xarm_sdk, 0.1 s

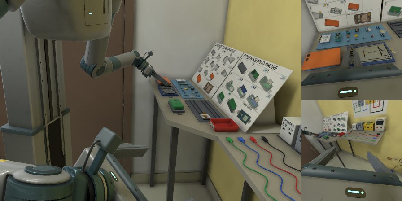R 408 -354 165, 41 85 -34, 77 -52 -36, 128. L 208 782 33, 75 28 -59, 35 -94 0, 11. Base. Camera 478 -790 470, -21 92 -33, 97 24 4
right.set_servo_cartesian([407.6, -354.3, 164.9, -133.2, -60.1, 13.4])
right.set_gripper_position(850)
left.set_servo_cartesian([207.8, 782.2, 33.5, -179.6, -53.5, 20.1])
left.set_gripper_position(75)
base.move(0.0, 0.0, 0.0)

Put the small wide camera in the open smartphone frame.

left.set_servo_cartesian([208.0, 782.2, 32.1, -179.6, -53.5, 20.6])
left.set_gripper_position(102)
base.move(0.0, -0.1, 0.0)
